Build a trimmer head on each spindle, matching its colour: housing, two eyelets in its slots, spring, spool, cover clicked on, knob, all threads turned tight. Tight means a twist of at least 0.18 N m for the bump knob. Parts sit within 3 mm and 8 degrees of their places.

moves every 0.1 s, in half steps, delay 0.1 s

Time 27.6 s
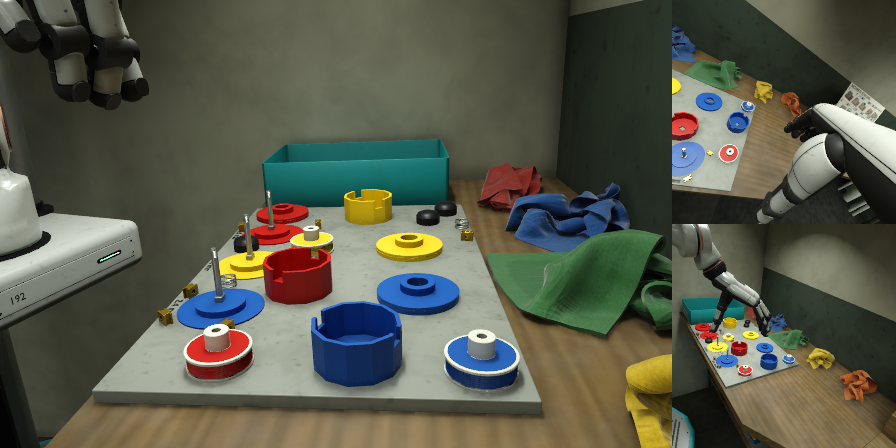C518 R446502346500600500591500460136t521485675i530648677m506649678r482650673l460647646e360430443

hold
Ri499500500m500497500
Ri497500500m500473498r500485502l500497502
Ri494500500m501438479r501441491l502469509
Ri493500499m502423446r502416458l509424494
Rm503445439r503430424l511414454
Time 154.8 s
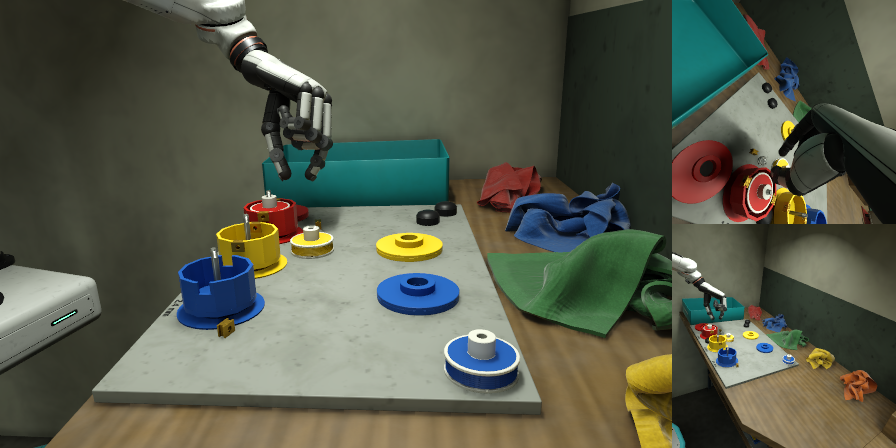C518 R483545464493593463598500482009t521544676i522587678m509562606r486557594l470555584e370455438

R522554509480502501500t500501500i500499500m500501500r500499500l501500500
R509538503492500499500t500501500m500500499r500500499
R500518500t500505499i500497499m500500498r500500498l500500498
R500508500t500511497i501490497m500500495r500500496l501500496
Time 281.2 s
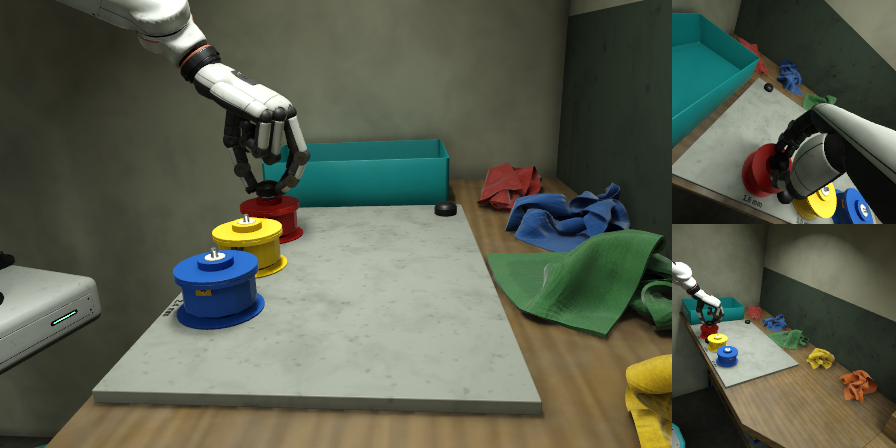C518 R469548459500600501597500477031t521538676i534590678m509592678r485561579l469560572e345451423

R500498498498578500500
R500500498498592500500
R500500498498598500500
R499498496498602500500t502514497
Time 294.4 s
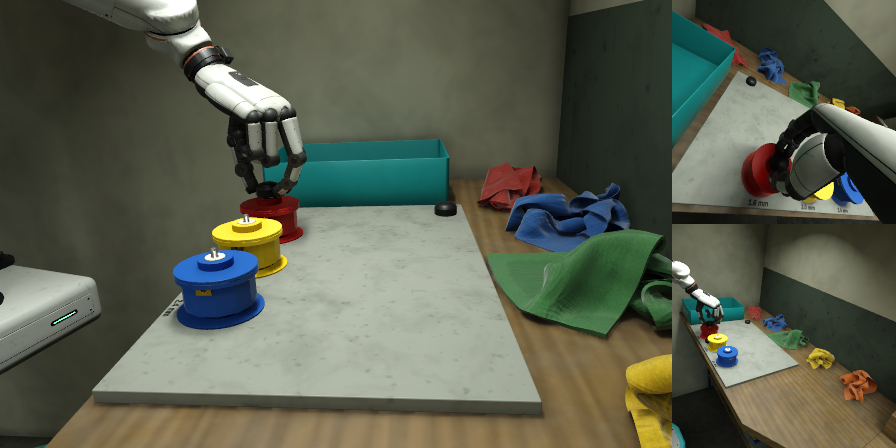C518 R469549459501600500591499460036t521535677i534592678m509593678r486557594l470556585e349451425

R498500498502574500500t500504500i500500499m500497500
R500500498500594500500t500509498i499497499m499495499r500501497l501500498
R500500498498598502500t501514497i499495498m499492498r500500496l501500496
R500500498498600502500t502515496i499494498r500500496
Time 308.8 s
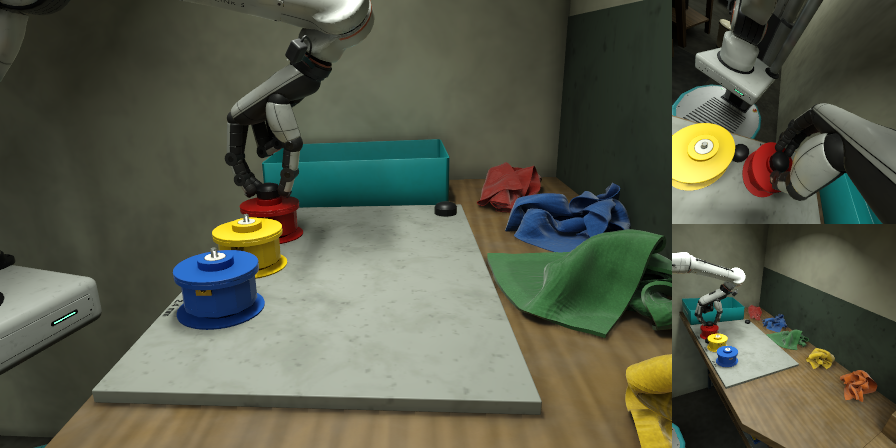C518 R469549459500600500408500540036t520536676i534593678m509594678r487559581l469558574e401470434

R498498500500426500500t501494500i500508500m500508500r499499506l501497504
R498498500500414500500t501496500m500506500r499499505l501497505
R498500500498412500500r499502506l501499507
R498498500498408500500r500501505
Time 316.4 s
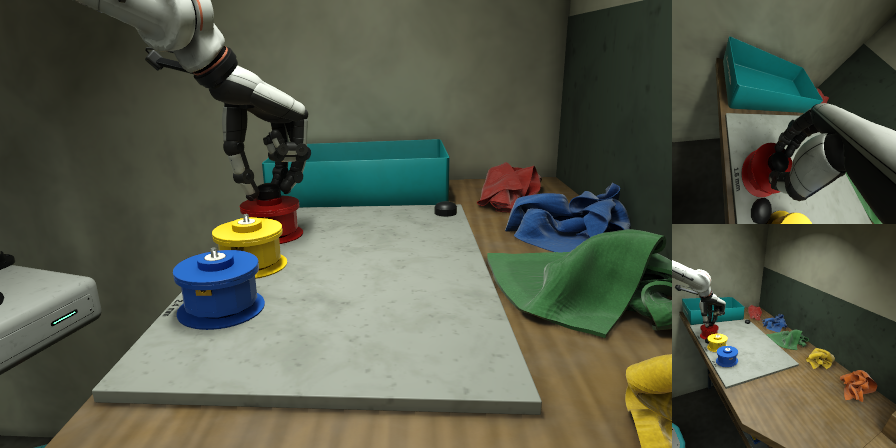C518 R469549459501600500575499566034t521536676i534591678m509593677r486557594l469555584e350451425

R498500498500522500500t501513498i499496499m500492499l501501496
R498500498500534500500t501514497i499494499m500492498r500500496
R498500498500538500500t501516496i499492498m500491497r500500496l501501496
R498500498500538500500t502519495i499491497m499490496r500500496
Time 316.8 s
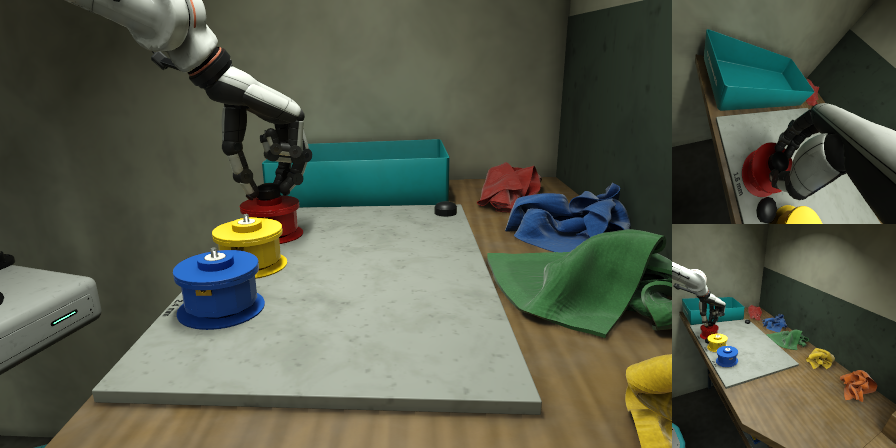C518 R469549459501600501586499551031t521538676i534591678m509591678r486557590l470556580e348451424

R498500498500540500500t502521494i498490497m499488495r500501496l501501497
R498500498500538500500t502524494i498489497m499487495r500501496l500501497
R498498500498538500500t502525493r500501496l500501497
R498498500498538500500m500487495r499501496l500501497
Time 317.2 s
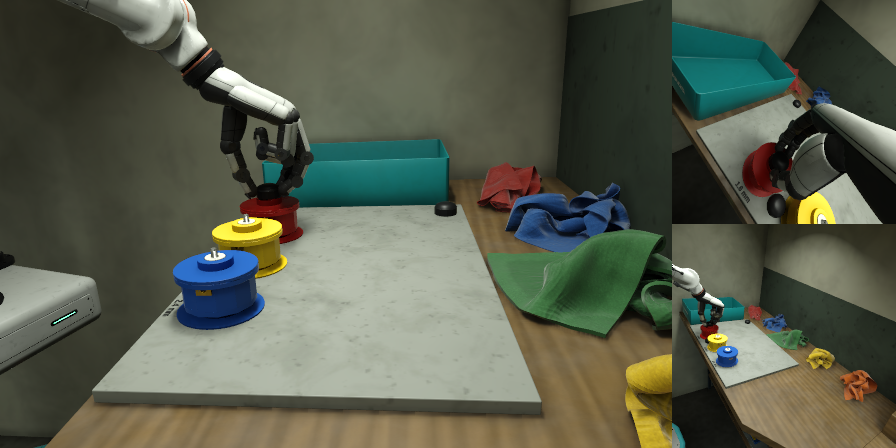C518 R469549459500600501597499524030t521539676i533591678m508591678r486557585l470558576e344451423

R498500500498536498500r499501497l500501497
R498500498498538498500
R498500498500546500500r500502498
R500500498500550500500
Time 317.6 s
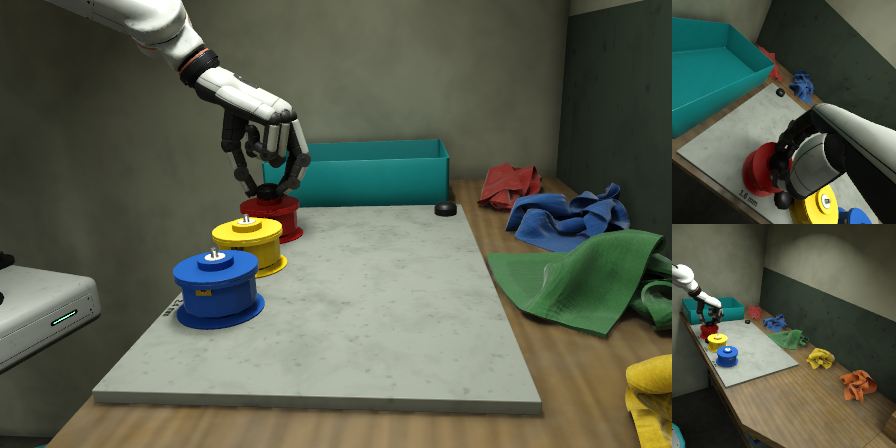C518 R469549459501600501600499495030t521539676i534591678m509591678r486558581l469559573e343451423

R500498500498552500500
R500498500498562500500m499486495r499502499
R500498498498580500500
R500498498498592500500
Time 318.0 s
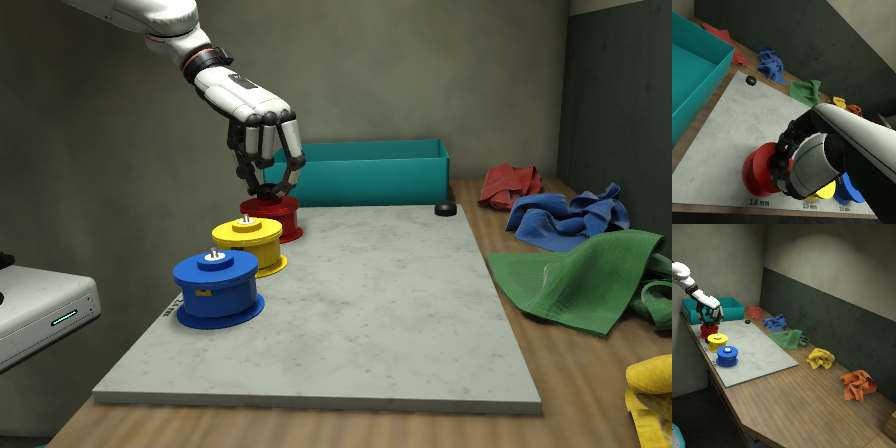C518 R469549459501600502587500451030t521539676i534591678m508591678r486560580l469559573e349451425

R500498498498596502500
R500498498498584502500
R500498498498552502500
R500498498498524502500
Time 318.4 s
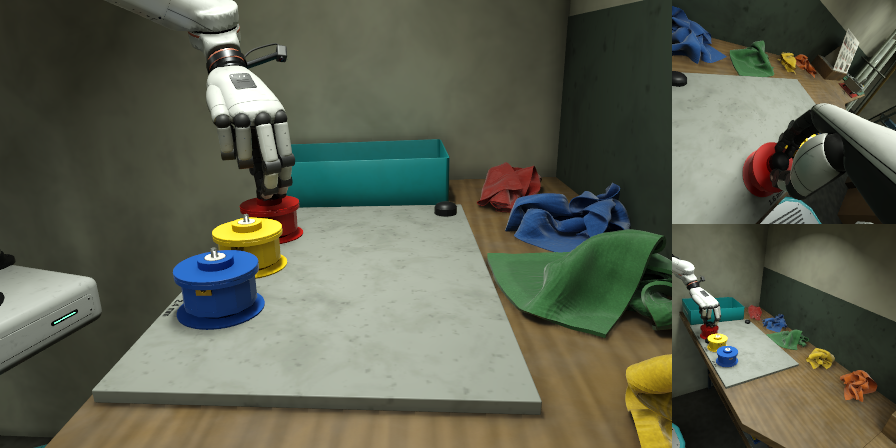C518 R469549459501600501539500408030t520539676i533590678m508591678r485561580l469559573e366454436

Rt503523494i499490497m500487495
R498498498t503518496i499493498m500489496l500500499
Rt503521494i499491497m500488495
Rt503524493i498490497m500487494
Rt503525493i498489497m500486494
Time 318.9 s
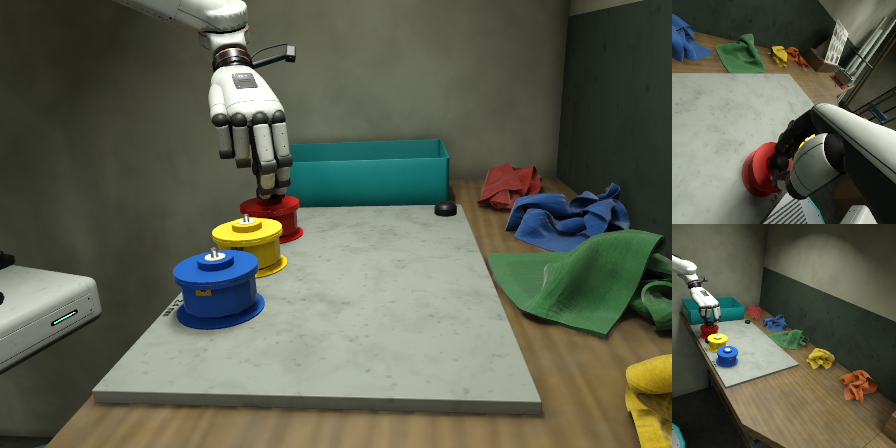C518 R469549459501600500536500407030t521539676i534590677m509591678r485561579l468559572e368454437

Rl501500500
R498498498500514500500m499486494
R500498498500542500500
R500498498500564500500
R498498498500570500500t503522494i498491497m499487495
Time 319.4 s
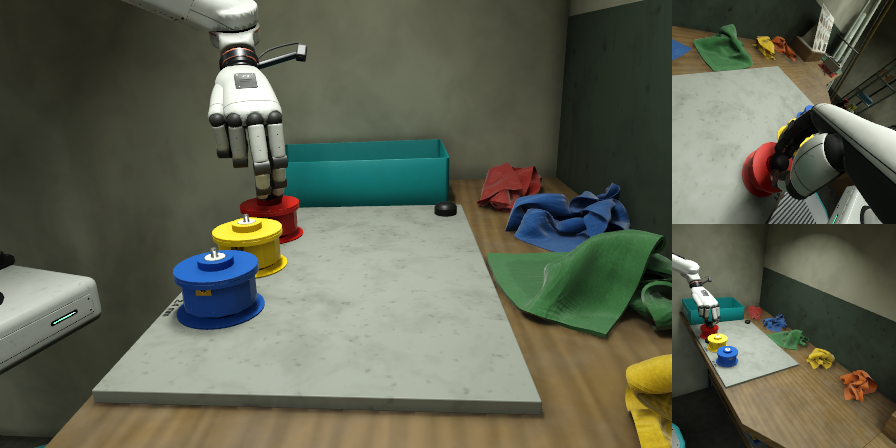C518 R469549459501600500516500401030t520539676i534590678m509591678r485561579l469559572e372455439

R498498498500562500500t504525493i498490497m499486494
R498498498500542502500t505523493i498491497
R498498498500522502500t505518495i499493498m500488495
Rt506521495i499492498m500487495
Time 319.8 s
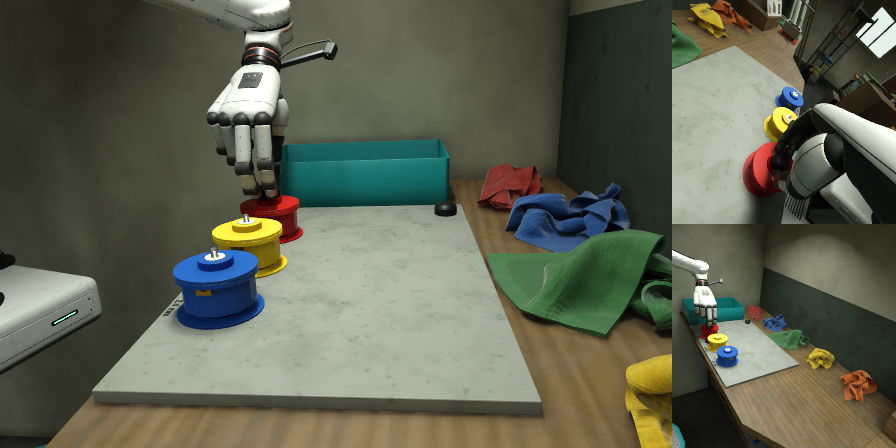C518 R470549459501600500477500403030t518538676i534590677m508591678r485561579l469559572e383461444

Rt507524493i499491497m500486494
Rt507526493i498491497m499485494
hold
Rt508526493
hold
R498498498500516500500
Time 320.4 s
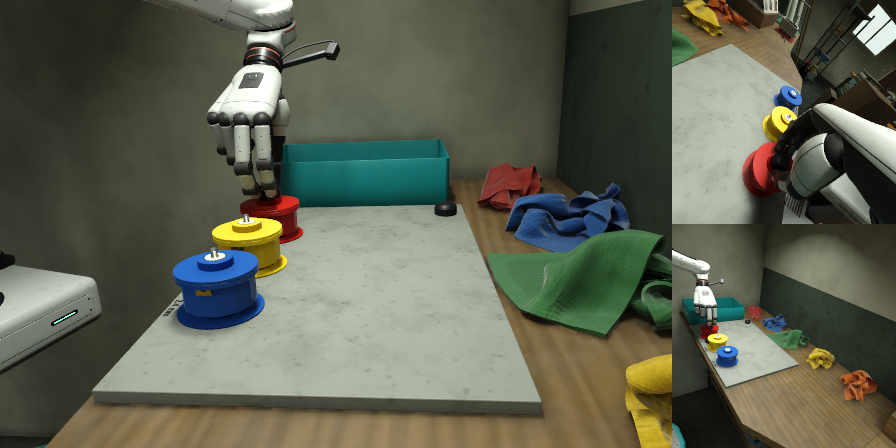C518 R469549459501600500477500403030t518539676i534590677m509591678r485561579l469559572e384461444

R498498498500546500500
R498498498500556500500
R498498498500542500500
R496498499500522500500
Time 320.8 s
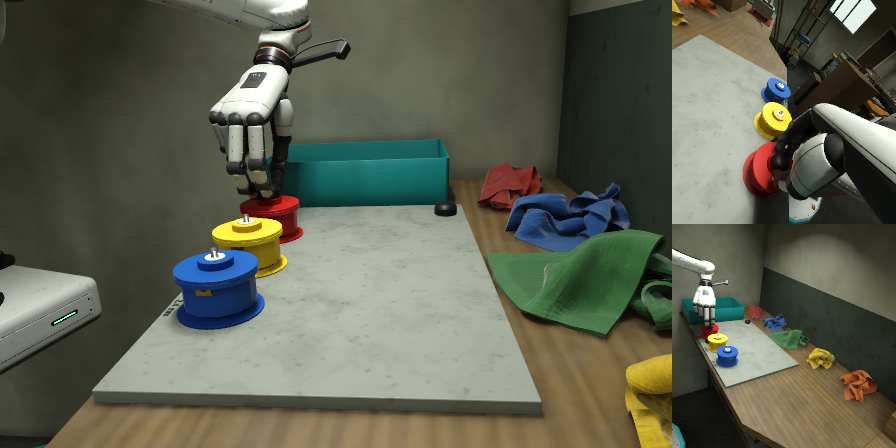C518 R470549459501600500453500412030t518539676i534590677m508591678r485561579l469559572e389464445

R496498499500510502500t511525493m499484493
hold
R496498499500504500500
hold
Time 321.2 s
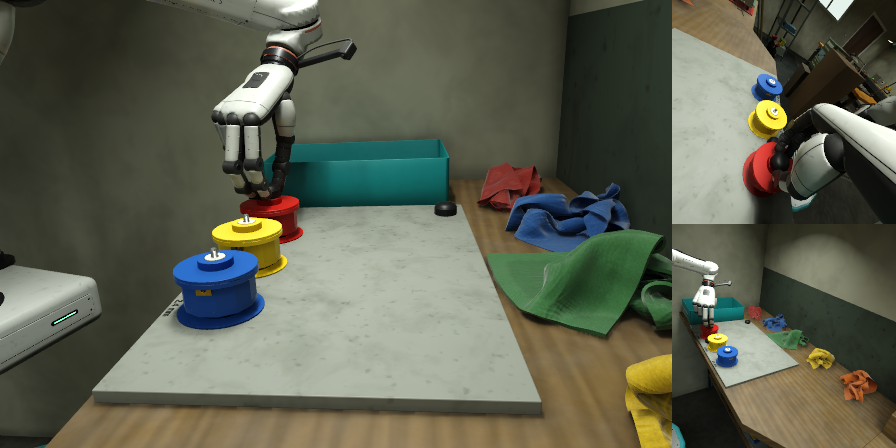C518 R469549459500600500445500416030t517539676i534590677m508591678r485561579l469559572e392466446

Rt512526493
hold
R498498498500516500500
R498498498500546500500
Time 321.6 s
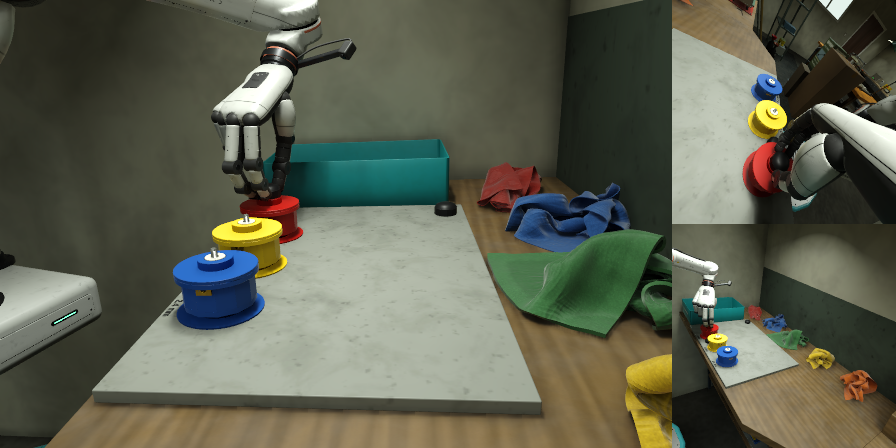C518 R469549459501600500445500417030t518539676i534590677m508591678r485561579l469559572e391465446

R498498498500558500500t513526493
R498498498502542502500
R498498498502524500500
R497496496500512500500
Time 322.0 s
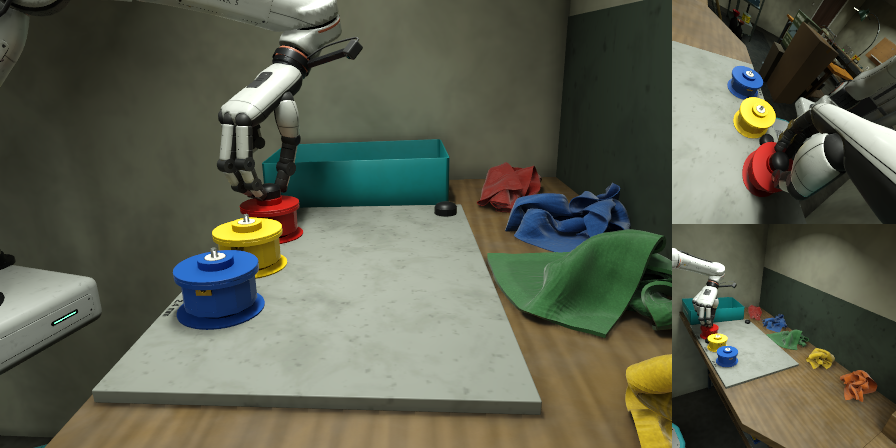C518 R469549459500600500422500437030t517539676i534590677m508590677r485561579l469559572e397469445

R499496496t515525493i497489497
hold
hold
R499498496500532500500
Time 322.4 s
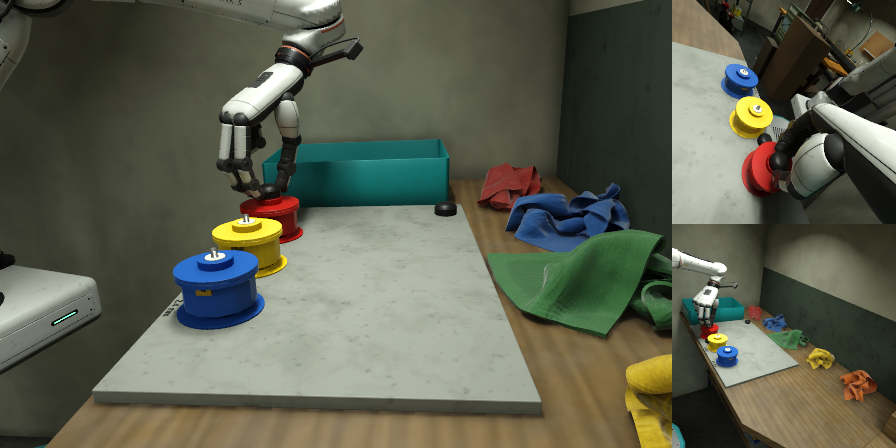C518 R469549459500600500419500441030t517539676i534591678m508590677r485561579l469559572e398469445

R499498496500560500500
R501498494500552500500t515526492i498488496m500487494
R499496496500532500500
hold
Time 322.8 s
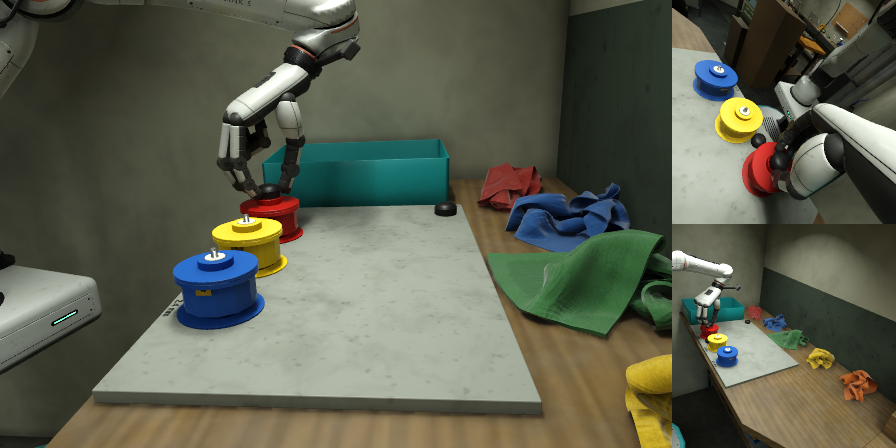C518 R469549459500600500406500466030t520539676i534590677m508590677r485561579l469559572e401472443

R498496498502506500500
Rt507525493i497490497m500484493
hold
hold
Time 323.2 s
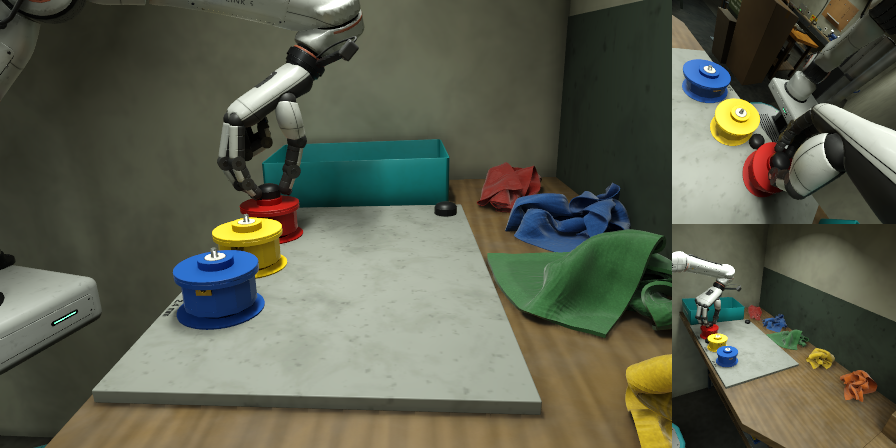C518 R469549458500600500404500471029t524539676i534589677m508591677r485561579l469559572e402472442

R498496500500534498500
R496498501500564500500
R496498501502574500500
R498498502502572500500t505524493i499492498m499482493
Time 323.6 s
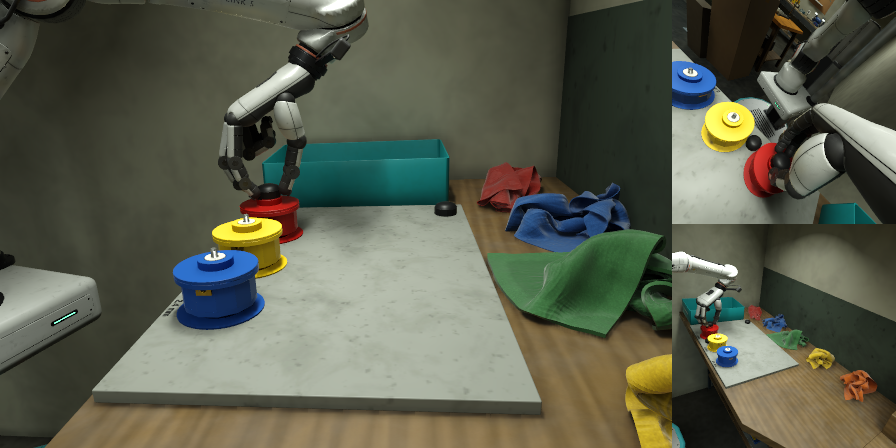C518 R469549458500600499400500493029t525539676i533588677m509592677r485561579l469559572e403472439

R498496502502552500500
R499496506504530499500t501522493m499481492
R499496508504514499500
hold
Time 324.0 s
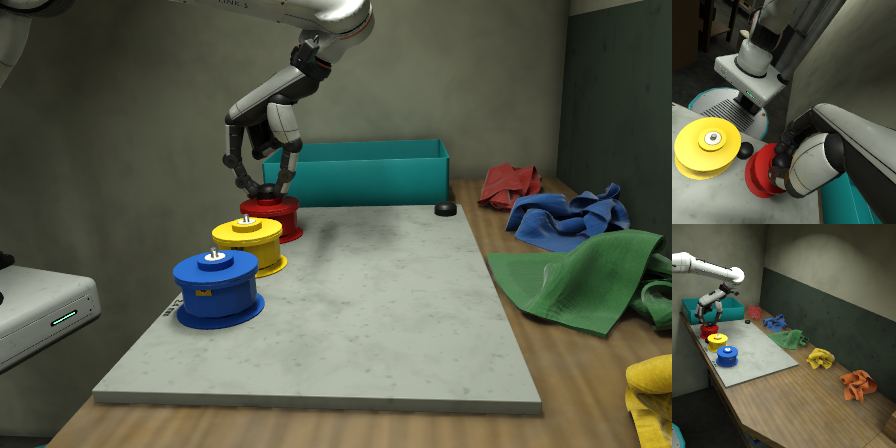C518 R469550457500600499405500531027t525541676i534586677m509593678r485561579l469559572e402470435

hold
Rt502517495i498497499m499485494
R499494508502500498500t501506499i499499500m500495499
Rt500499500i500501500m500501500l500500501
Rt500499500i500501500m500501500l500500501
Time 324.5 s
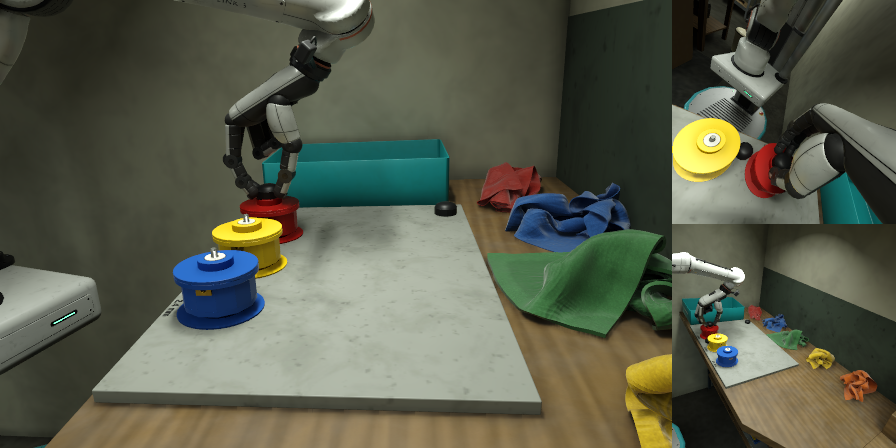C518 R469550457500600500405500531028t525541676i534587677m509593678r485561579l469559572e402470434

R501496504500502500500t499499499i500500499m500502499l501500500
Rt499499499i500500499m500502499l501500500
R498498502t498495500i499505500m500505500r500499502l501499501
Rt497491500i499511500m500507500r500500505l500500504
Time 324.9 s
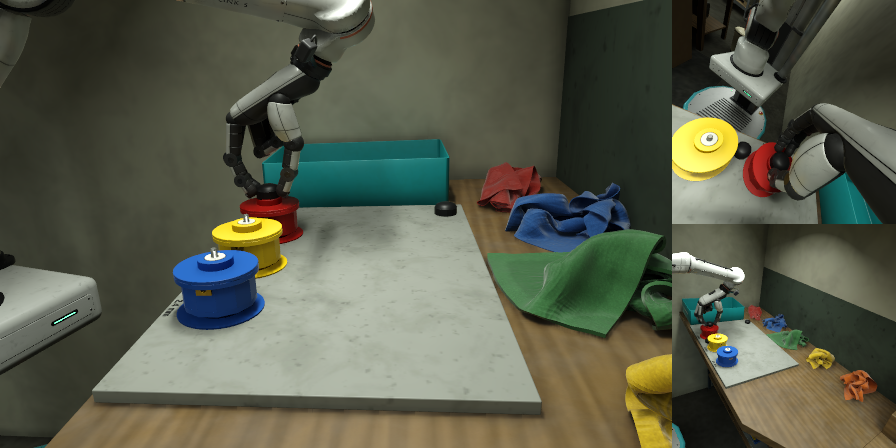C518 R469549458500600500405500532034t525538676i535591677m509595677r485561580l468559572e402470435

Rt497492501i499513501r500499506l500499506
Rt498497500i500507500m500503500r500499504l502496506
R498496498i500501500r501496506l502497507
R498484498t499502500r501497505l501500504
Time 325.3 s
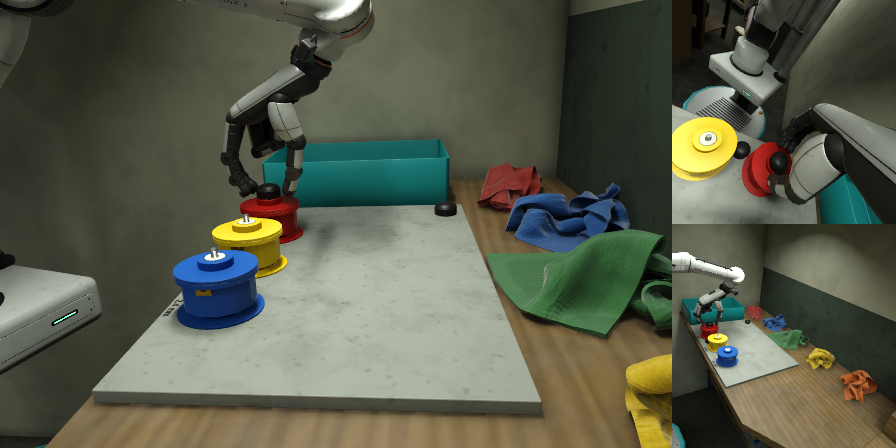C518 R469549459500600500405500532052t522529676i534603678m509602677r485560586l469557578e402470435

R495472495500498500500m500499500r500498507l501500505
R486472476500484500500t500504500r500500504l501500502
R477482457500470500500t500501500l501499502
R472502448500466500500t500505500i500498500m500498500l500500499
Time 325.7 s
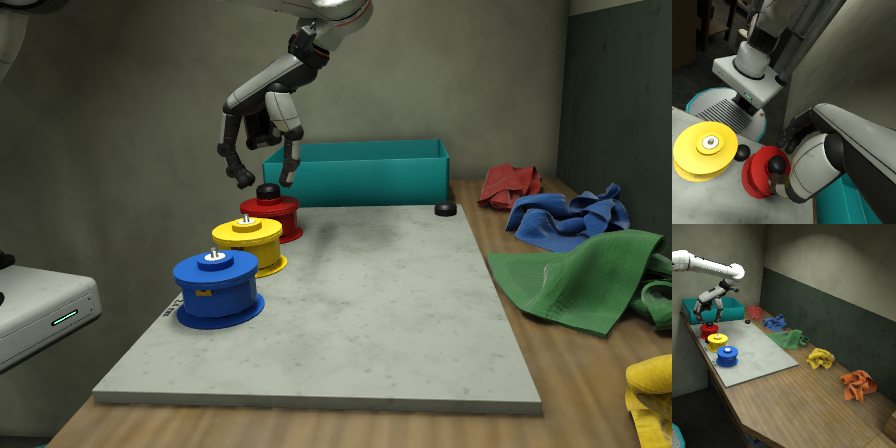C518 R468545456500600500404500527049t522532676i534602678m509602678r486557593l470556584e400469434

R472520448500464500500t499499500i500500501m500500501l500500501
R474540451498466502500m500501500
R475552457496472503500m500501500l500500501
R484548474498484500500
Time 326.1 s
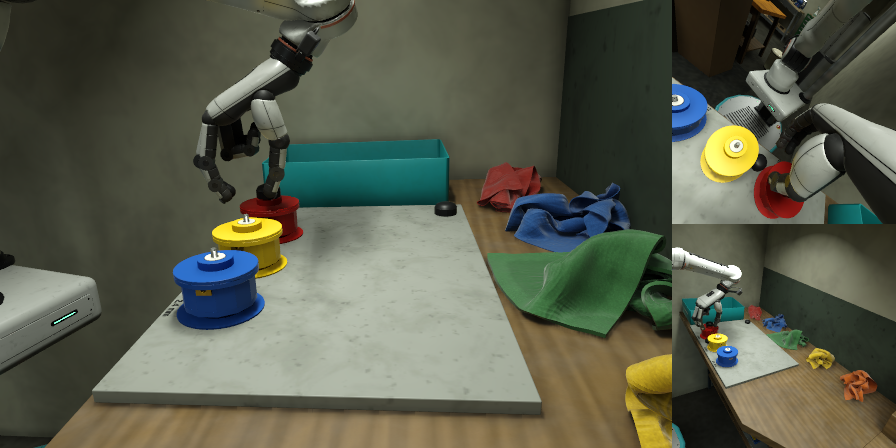C518 R463549446501600501400501501047t521533676i534602678m509601678r486557593l470556585e396465433

R493534491498494500500t500499500
R498518498
R498510498
hold
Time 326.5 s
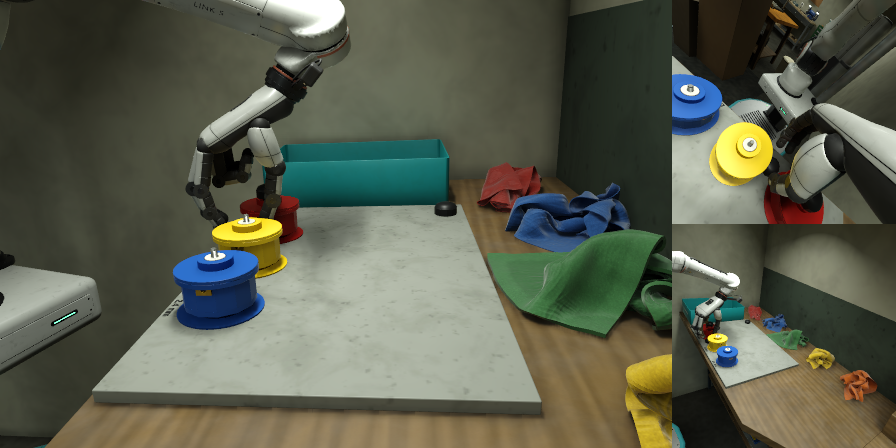C518 R461557443500600500400500494049t521531676i534602679m509602678r486557593l469555585e396465433

hold
hold
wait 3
R498504498
R498510498
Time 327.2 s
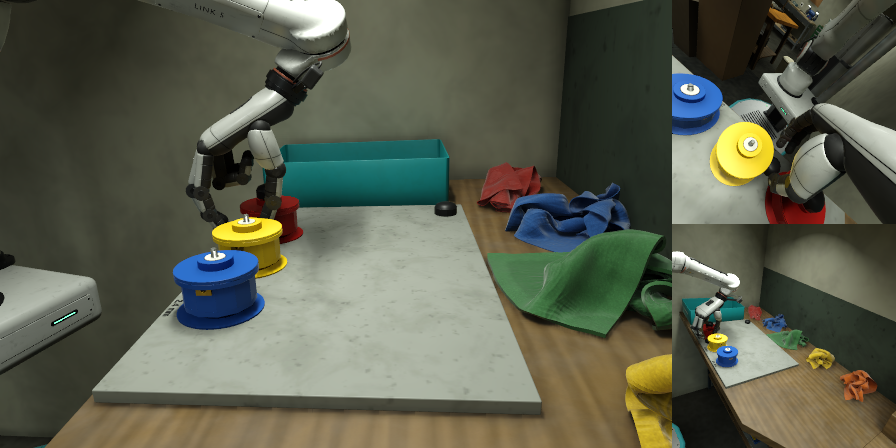C518 R461558442500600500400500494049t521531676i534602679m509602678r486557593l469555585e396465433

R498516498
R498522500
R498524500
R498524498
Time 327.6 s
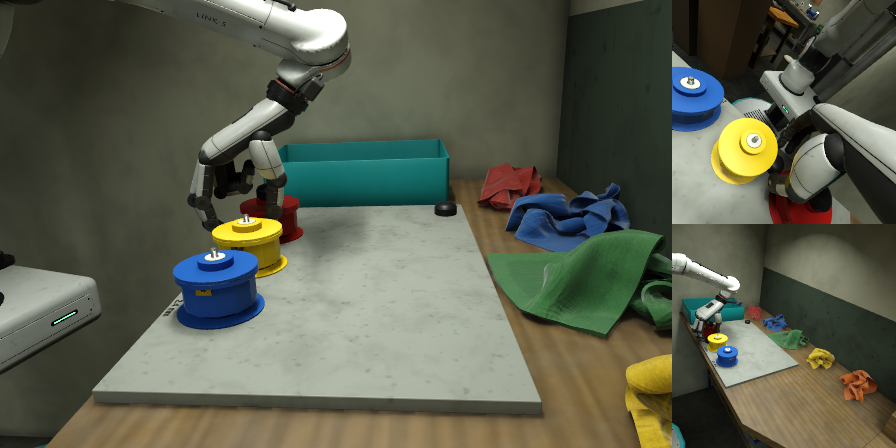C518 R461562442500600500400500494049t521531676i534602679m509602678r486557593l469555585e397466433

R498518498502498500500
R498512498t500502500i500495499m500497500
Rt500504500i500493499m500495500
R498500500t500504500
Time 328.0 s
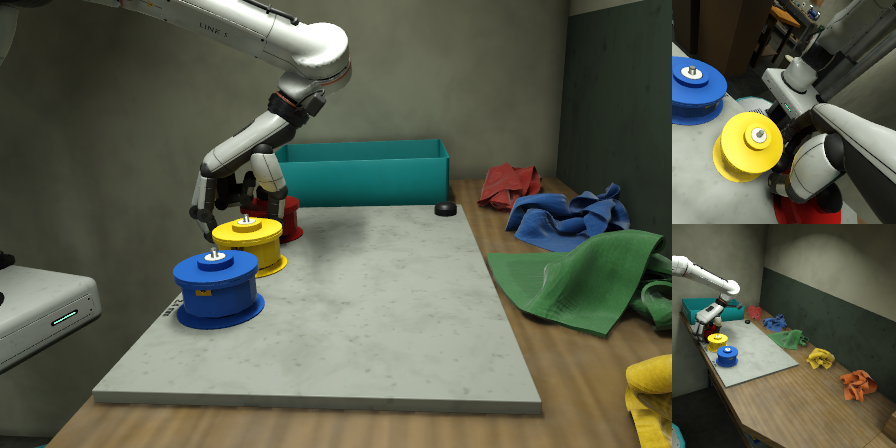C518 R461566442500600500400500493044t521533676i534598678m509599678r486557593l469555585e398467433

R498500500t500504500i500496500m500495500
Rt500503500i500496500m500495500
Rt500504500m500495500
Rt500504500i500496500m500495500
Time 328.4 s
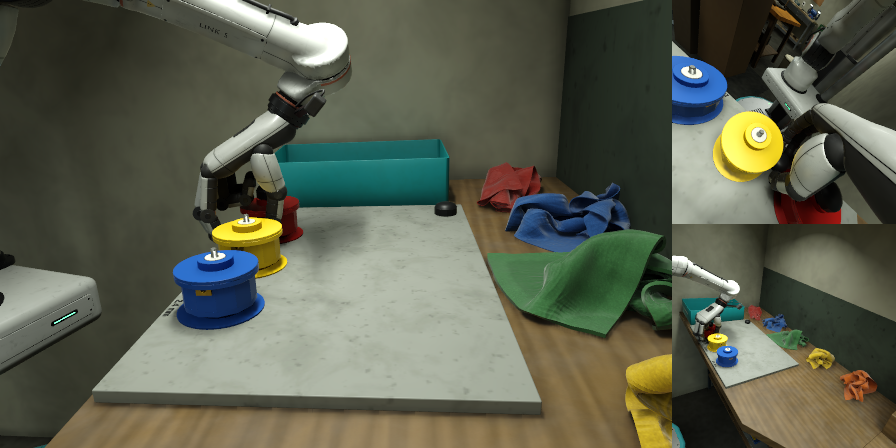C518 R461566442500600500400500493037t521535677i534593678m509594678r486557593l469555585e398467433

Rt500505500i500496500m500495500
Rt500501500i500496500m500501500
Rt500504499i499500500m500499499
Rt500509498i499499499m500497498r500500498l501500498
R498498498t501514497i499497499m499494498r500500496l501501496
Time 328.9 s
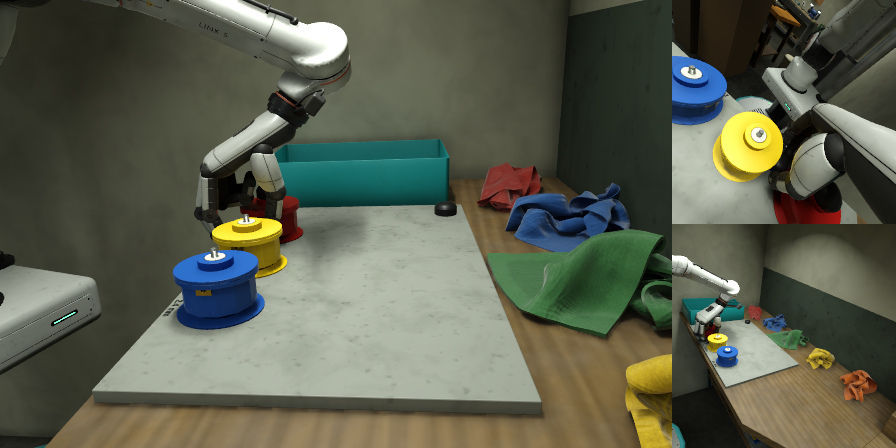C518 R461566443500600500400500493034t521535677i533591678m509592678r486557593l469555585e398467433

R498488498t501514497i500495498m499494498r500500496
R498472498m500493498r500500496l501501496
R498450498i499494498m500493498r500500496l501501496
R498434498500498500500i499494499r500500496
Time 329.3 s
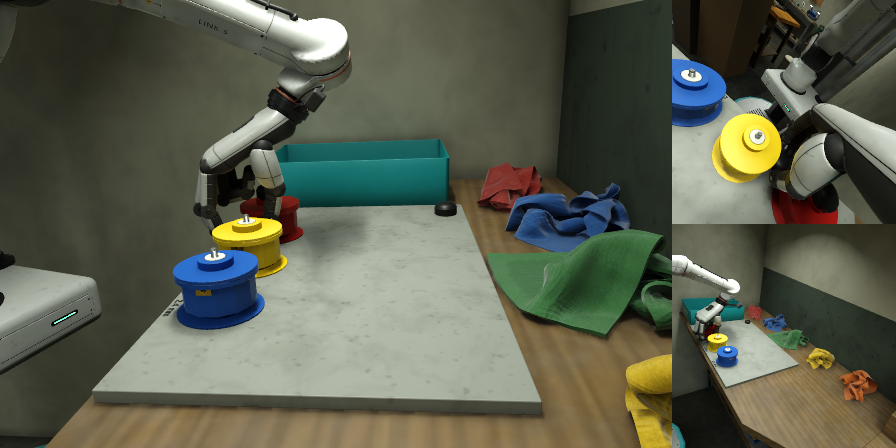C518 R461562442500600500400500493032t522538676i534591677m509591678r486557588l470557580e396466433

R499428492498482500500r499501496l500501497
R503430483498460500500r499501496l500501497
R506446475500440500500
R505466469498428500500r500501497l500501497
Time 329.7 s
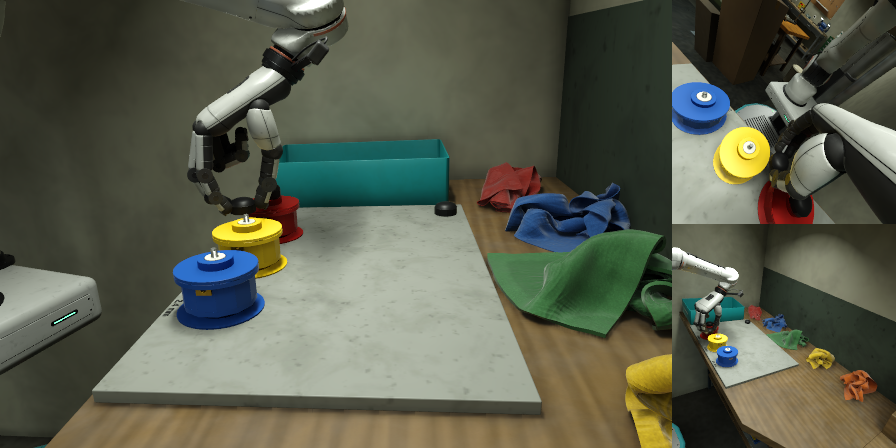C518 R461548441501600501402501478032t522538676i534591678m509591678r486558584l470558576e393464433

R507480465498422500500
R507488465498420500500
R507494465498420500500r500502498l500501498
R507498467498422498500
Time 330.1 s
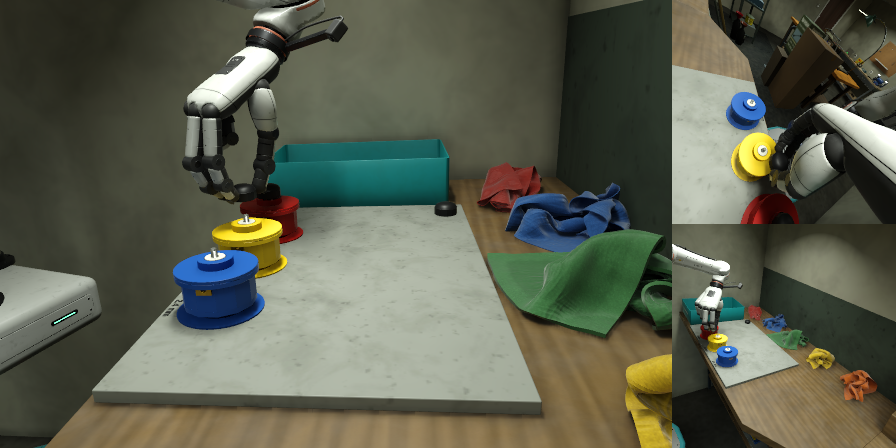C518 R463543433500600502430501429032t522538676i534591678m509591678r486558581l469559573e385460434

R505502469498430498500
R504504473498438498500
R503504481498454498500
R502506488498470498500
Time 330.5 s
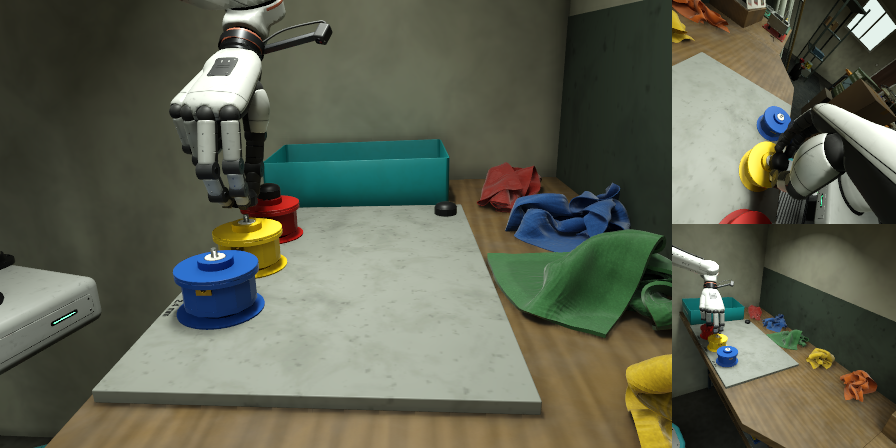C518 R465544427500600501475501403032t522538676i534591678m509591678r486560579l469560572e372455432

R501506492498484498500
R499504496500492498500
hold
hold
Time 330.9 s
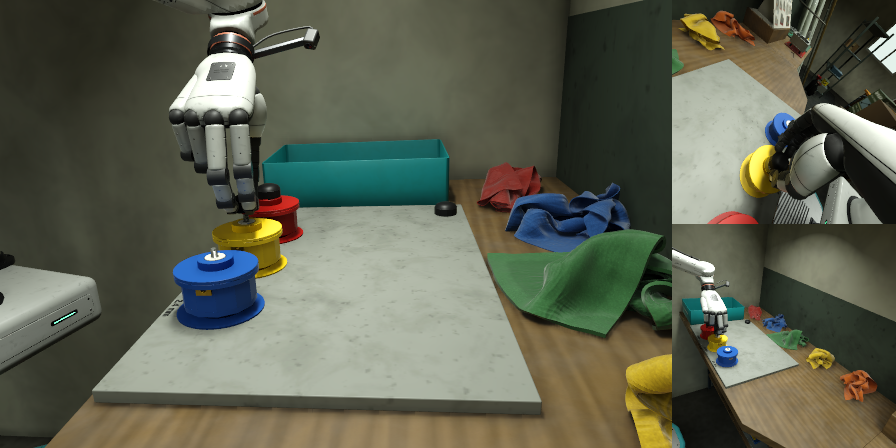C518 R465545425500600501491501400032t522538676i534591678m509591678r486560579l469560572e368453430

hold
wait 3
R498500498t500512498r499501500
R498504498
R498506498500502500500
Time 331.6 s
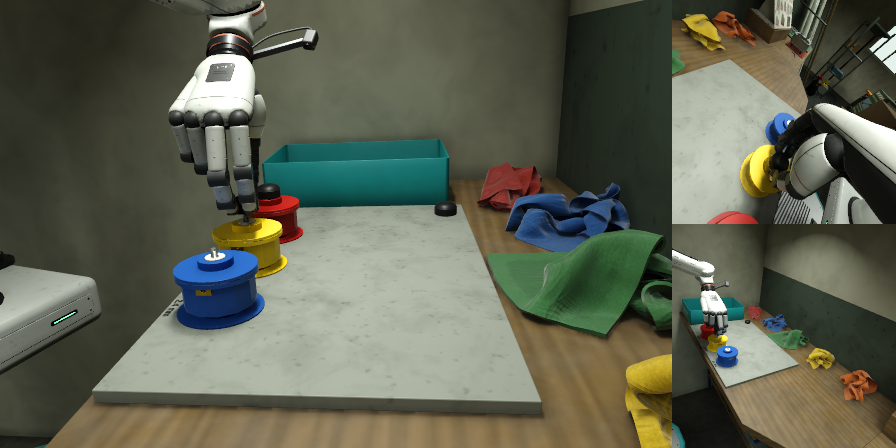C518 R465546425500600500491500400032t521537677i534590678m509591678r486561579l469560572e368453430

R498508498
R500506498
R498504498
R498502498
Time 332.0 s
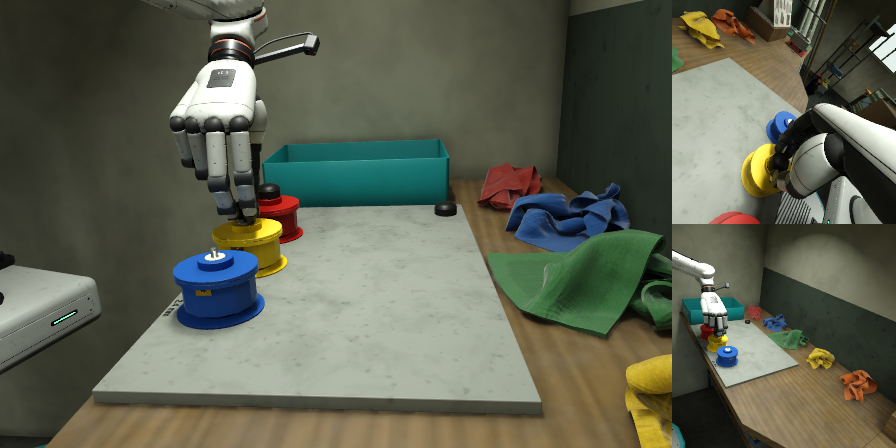C518 R466547425500600500490500400032t521537677i534590678m509591678r486561579l469560572e369453431

hold
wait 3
R498500498t500515496i499494498
R498504498500508500500
R498502498500546500500m500493497
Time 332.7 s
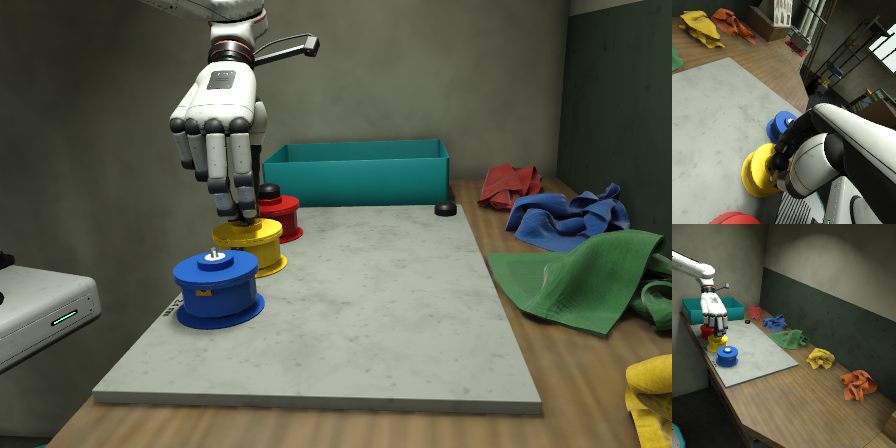C518 R465548425500600500490500400031t521537677i534590678m509591678r486561579l469560572e369453431

R498500498500590500500i499493498
R498502498500608500500
R498500498500614502500
R498500498502614502500
